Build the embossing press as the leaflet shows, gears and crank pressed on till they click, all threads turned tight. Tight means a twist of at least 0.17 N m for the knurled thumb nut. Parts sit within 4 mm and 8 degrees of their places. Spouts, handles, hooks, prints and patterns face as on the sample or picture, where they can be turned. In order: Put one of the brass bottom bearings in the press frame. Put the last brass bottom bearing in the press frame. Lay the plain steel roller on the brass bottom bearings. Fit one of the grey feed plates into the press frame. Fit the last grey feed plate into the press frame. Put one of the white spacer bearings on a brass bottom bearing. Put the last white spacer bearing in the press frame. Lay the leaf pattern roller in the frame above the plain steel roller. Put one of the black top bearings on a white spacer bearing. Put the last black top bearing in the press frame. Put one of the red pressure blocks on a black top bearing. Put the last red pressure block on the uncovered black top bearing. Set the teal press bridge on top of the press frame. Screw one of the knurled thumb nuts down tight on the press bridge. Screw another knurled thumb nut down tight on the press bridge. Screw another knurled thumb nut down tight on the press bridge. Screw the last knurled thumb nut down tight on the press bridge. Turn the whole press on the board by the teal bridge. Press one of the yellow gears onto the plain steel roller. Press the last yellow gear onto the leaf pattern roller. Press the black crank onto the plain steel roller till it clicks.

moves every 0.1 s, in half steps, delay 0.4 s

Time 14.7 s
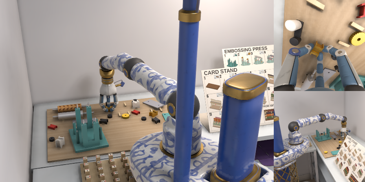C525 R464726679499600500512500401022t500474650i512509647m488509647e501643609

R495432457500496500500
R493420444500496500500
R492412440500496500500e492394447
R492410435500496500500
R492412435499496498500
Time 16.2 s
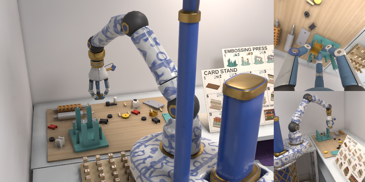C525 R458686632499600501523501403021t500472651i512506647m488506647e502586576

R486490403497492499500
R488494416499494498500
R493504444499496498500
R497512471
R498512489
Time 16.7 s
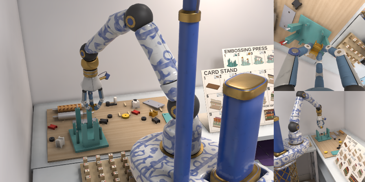C525 R454684603499600501530501405021t500472651i512506647m488506647e506577560

R498506497
hold
R500500500
hold
hold
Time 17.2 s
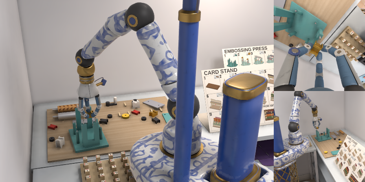C525 R452686592500600500532500405021t500472651i512506647m488506647e507575555

hold
R500510500504500502500
R502522499508500504500
R502530499509500506500
R500530500508500504500
R500524500
R500518500501500502500
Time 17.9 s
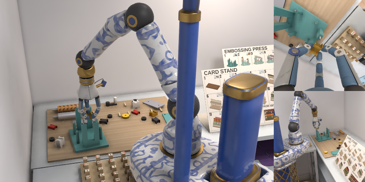C525 R452688592499600502532502405021t500472651i512506647m488506647e506575555

R500510500
hold
hold
hold
R500514500
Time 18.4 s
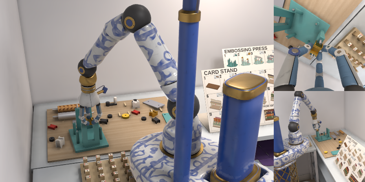C525 R452695592496600506532507406021t500472651i512506647m488506647e504576555

R500532500
R500548500e470520509
R500558500e464526511
R500562500
R500558500
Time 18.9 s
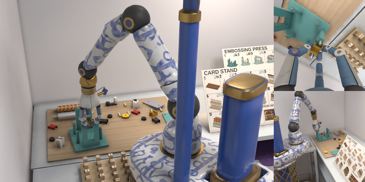C525 R452697592496600506532507406021t500472651i512506647m488506647e503577556

R500544500
R500528500
R500516500
hold
hold
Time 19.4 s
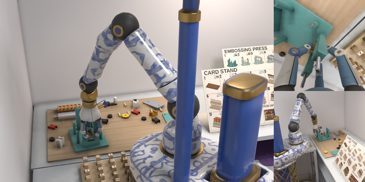C525 R452713592496600506532507406021t500472651i512506647m488506647e494584560

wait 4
Rt500495499i504502500m496502500
hold
R500502500
Rt500495499i504502500m496502500
Rt500496498
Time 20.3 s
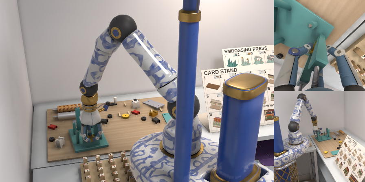C525 R452716592496600507532508406021t500471651i512506647m488506647e492586561

Rt500496498i501501500m499501500
Rt500496498i500501500
hold
Rt500498499
hold
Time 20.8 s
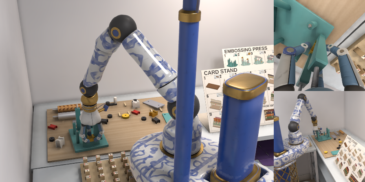C525 R452716592496600506532507406034t500464649i517509646m483509646e492586561

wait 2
R500484500
R502462499
R502436499
R500418500
R501412502
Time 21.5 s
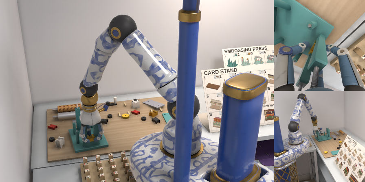C525 R452716592496600506532507406036t500460647i517509646m483509646e492586561

R501414502
R500432500
R500456500e517488483
R498476501
R497490499
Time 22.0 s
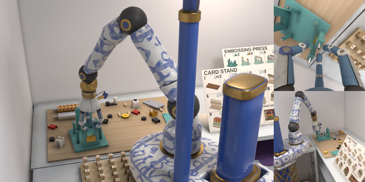C525 R452698592496600506532508406036t500460647i517509646m483509646e502577556

hold
hold
hold
hold
hold
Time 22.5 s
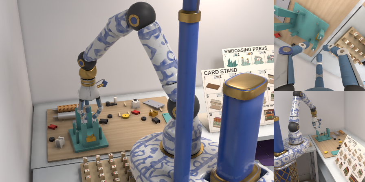C525 R452687592496600506532507406036t500460647i517509646m483509646e508574553

R505494504500508500500
R508490509500518500500
R515492514500532500500
R519498521500546500500
R524502525500558500500
R528502529500564500500
R528500529500566500500
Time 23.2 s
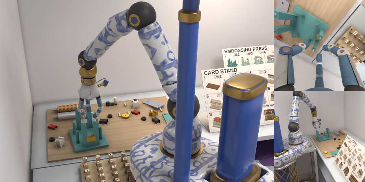C525 R453686593496600506526507404036t500460647i517509646m483509646e508573552

R528500529500566500500
R528502529500566500500
R528502529500566500500
R528502529499564498500e487508502
R528502529497564499500e485508503
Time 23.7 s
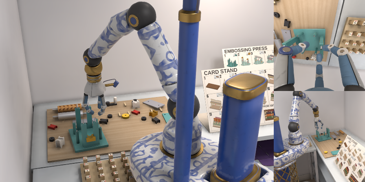C525 R460686600500600507472507404036t500460647i517509646m483509646e508573553

R526502531500566500500
R528502529500566500500
R528500529500564500500
R529500531500564500500
R529502531500566500500
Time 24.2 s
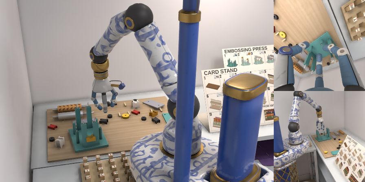C525 R467687608503600504421505439036t500460647i517509646m483509646e505575554

R528500529501566502500
R529500528501564502500e487510506
R530500530500564500500
R528500529500566500500
R528500529500566500500
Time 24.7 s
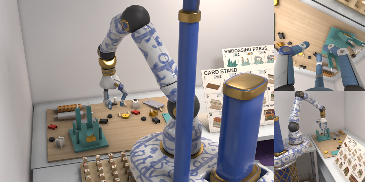C525 R475687616505600501400505497036t500460647i517509646m483509646e503577557

R529498528502564499500
R530500530502564499500
R529500531501566502500
R529500531501566502500e486514515
R529500528502566499500e483516514
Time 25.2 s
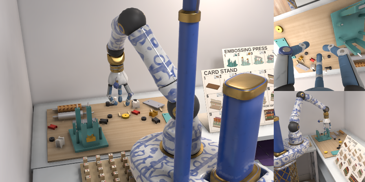C525 R483687624504600498418504557036t500460647i517509646m483509646e500580560

R529500528502564499500e486516515
R529500528503564501500e489516515
R529500528503566501500e490518517
R529500528502566499500e489520520
R529502528500564500500e489520522
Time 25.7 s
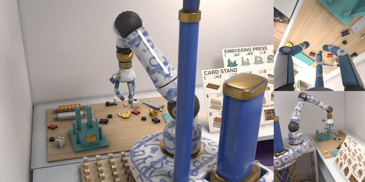C525 R491687633502600497467504594036t500460647i517509646m483509646e496584564

R530506530503564501500e489522522
R532510529502566499500
R529514528502566499500
R529518528502564499500
R528522527502564499500
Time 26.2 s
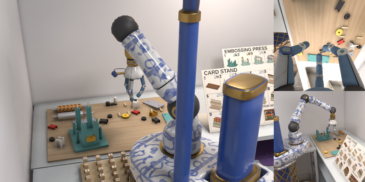C525 R499687641500600497529503596036t500460647i517509646m483509646e493589570

R529526528502566499500
R529530528502566499500e488540532
R528530527502566499500e490540531
R527530528502566499500e494540531
R529530528502564499500e498540533
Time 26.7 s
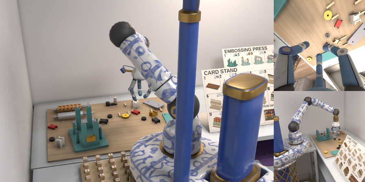C525 R507692649499600498579502561036t500460647i517510646m483509646e491597577

R529530528502564499500e500540532
R528530527502566499500
R528530527502566499500
R528530527502564499500
R525528526502560499500
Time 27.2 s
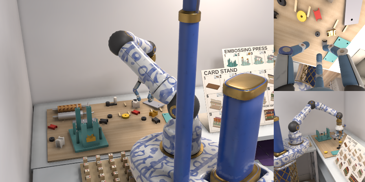C525 R515700657499600499600501502036t500460647i517510646m483509646e489608587

R523526523502552499500
R515528514502534499500
R505528507502516499500e497526509
R501518502500506500500
R501508502
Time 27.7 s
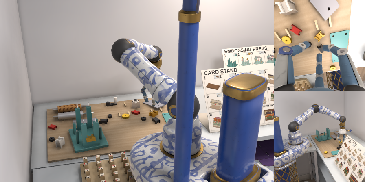C525 R523709664500600500583500444036t500460647i517509646m483509646e491618595

hold
hold
hold
hold
hold
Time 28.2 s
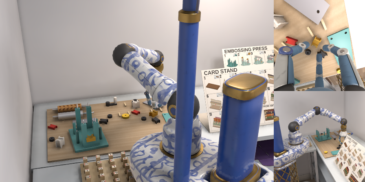C525 R525714667500600500572500431036t500460647i517509646m483509646e491624598

R499512498
R499526498502498499500
R500536500
R499540498
R500536500501500502500
R500528500
R500516500
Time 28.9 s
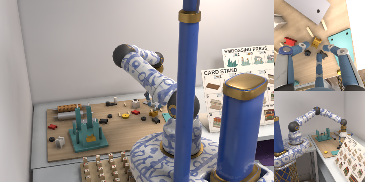C525 R525717666500600501573500431036t500460647i517509646m483509646e491625598

R500506500
hold
hold
hold
hold
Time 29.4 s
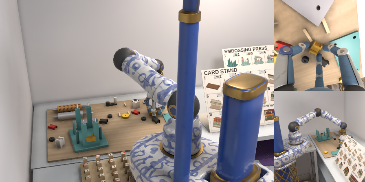C525 R525726666500600501573501431036t500460647i517509646m483509646e492629600

hold
Rt500504502i496498500m504498500
hold
Rt500504502m504498500
Rt500505502i497498500
Rt500506501
Rt500507500
Rt500509499
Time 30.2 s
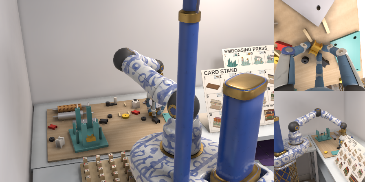C525 R525726666500600501573501431029t500463649i514508646m486508647e492629600

Rt500509499
Rt500508499m501499500
Ri501499500m501498500
Ri501497500m501496500
Ri501495499m501494499
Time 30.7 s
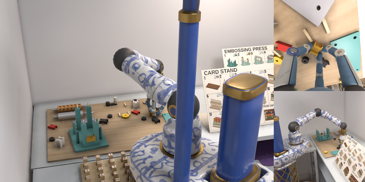C525 R525726666500600501573501431022t500471650i512507647m488508647e492629600

R500498500i501494499m501492498
R497482499500498500500i500493498m501492497
R491464497500492500500e491484487
R474446491500478500500
R457432484500462500500
R448422480500452500500
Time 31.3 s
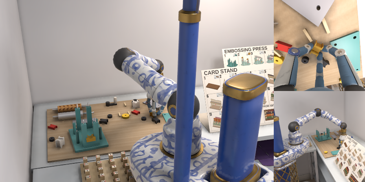C525 R525726666500600501573501431021t500472650i512507647m488508647e492629600

R441416478499448498500
R436414478499446498500e482448449
R435416477500444500500e486452451
R432424476498440501500e493456454
R429436474498436501500
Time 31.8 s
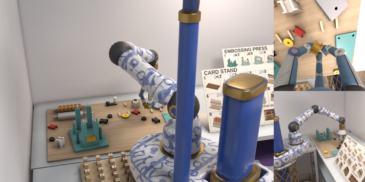C525 R516710663500600502588501453021t500471651i512505646m489506646e488618592

R426458474497434499500
R426476474499434498500
R426490474500436500500
R425498472498436501500
R425498472498434501500e489496476
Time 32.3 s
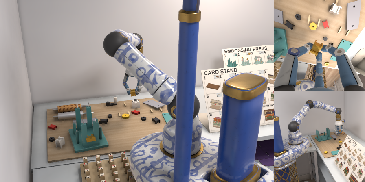C525 R498689657499600501600500507021t500471651i512505646m489506646e485605578

R426498474498434501500
R425500472498434501500
R426498474500434500500
R426494474501434502500
R423494473499434503500
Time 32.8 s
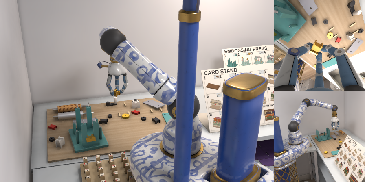C525 R477686649500600501576500565021t500471651i512505646m489506646e482601570

R425492472498436501500e489510491
R426492474500436500500
R431492475500440500500
R441494478498448501500
R459506487498464501500
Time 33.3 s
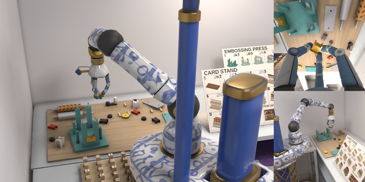C525 R456685641500600501522500598021t500471651i512505646m489506646e481601566

R478516493498480501500
R493512497
R499506498501498502500
hold
hold
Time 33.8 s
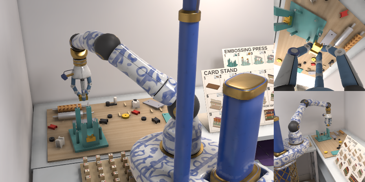C525 R439684635500600500472500596021t500471651i512505646m489506646e478604565

hold
hold
hold
R501510502494502499500
R503522501491504497500
R503530501488504496500
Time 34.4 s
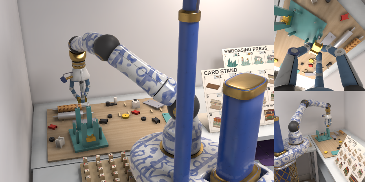C525 R438686634499600500468500595021t500471651i512505646m489506646e477605565

R502530499489502498500
R503526501
R500518500
R500508500
R500502500
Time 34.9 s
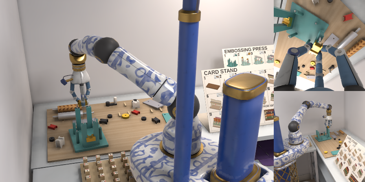C525 R438692634501600493470507595021t500471651i512505646m489506646e477608569

hold
hold
R500514500
R500532500
R501546502499500498500
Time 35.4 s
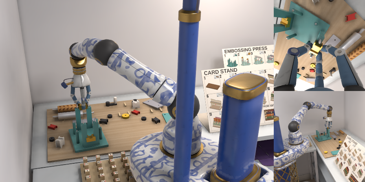C525 R438695634501600492470508595021t500470651i512505646m489506646e476611571

R503556501
R500560500e487532502
R500558500
R500546500
R502530499
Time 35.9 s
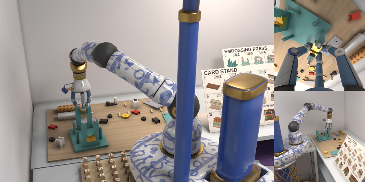C525 R438703634502600491470509595021t500470651i513505646m489505646e475614572

R502516499
R500506500
hold
hold
hold
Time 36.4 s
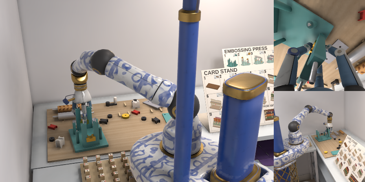C525 R438716634502600491471509595021t500470651i513505646m489505646e473621574

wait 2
Rt500495499i504502500m496502500
hold
Rt500496498
Rt500495498i504503500m496502500
Rt500495498i502502500m497502500
Rt500494499i501502501m498502501
Rt500496499i499501501m500501501
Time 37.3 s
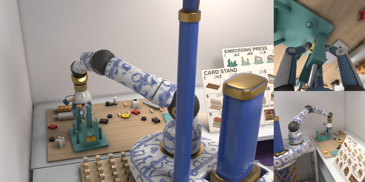C525 R438716634502600491471509595028t500466650i515506646m486507646e473622574

Rt500499499
Ri499501500
hold
hold
R500482500
R500460500
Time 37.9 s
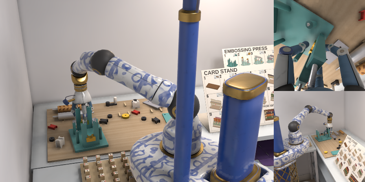C525 R438716634502600491470509595036t500460647i516509647m484509647e473622574

R502436499
R500418500
R500410500
R500414500
R500434500e509480492
R500454500
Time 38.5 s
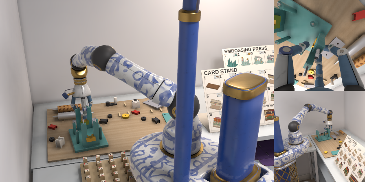C525 R438706634502600491470509595036t500460647i516510647m484509647e474617573

R500476500
R503490501
hold
hold
hold
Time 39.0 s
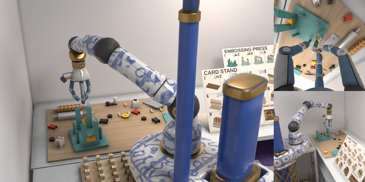C525 R438688634502600492470509595036t500460647i516510647m484509647e477609571

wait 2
Ri504502499m497502499
hold
Rm497502499
Ri505503500m496503500
Ri505503501m495503501
Ri506503501m495503501
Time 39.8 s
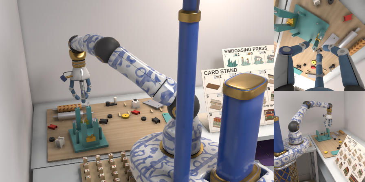C525 R438687634502600491470509595038t500460647i518510646m483510646e477609571

Ri506503501m494503501
Ri506503500m495503500
Ri505503500m495503500
Ri505503500m495503500
Ri506504500m494503500
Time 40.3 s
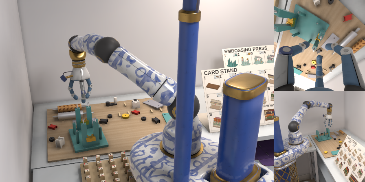C525 R438687634502600491470509595048t500460647i525514646m477513646e477609571

Ri506503500m494503500
R498498501m494503500
R497494502500492500500i502501500
R496490505500482500500
R494490509500466500500m499501500
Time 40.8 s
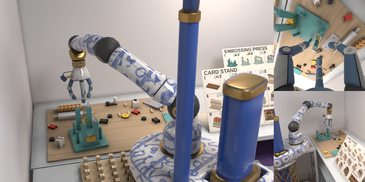C525 R438687634502600491470509595060t500460647i533519647m469518647e477609571

R489494512499452498500
R486496515496442498500
R485498517496436498500
R485498517499434498500
R485498517499434498500
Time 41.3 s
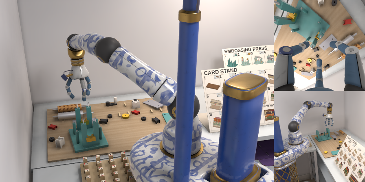C525 R437685635504600492452509588065t500460647i535520647m464520647e478609572

R484498516498434497500
R485498517498434497500
R485500517499434498500
R487500516501434497500
R487500514501434497500
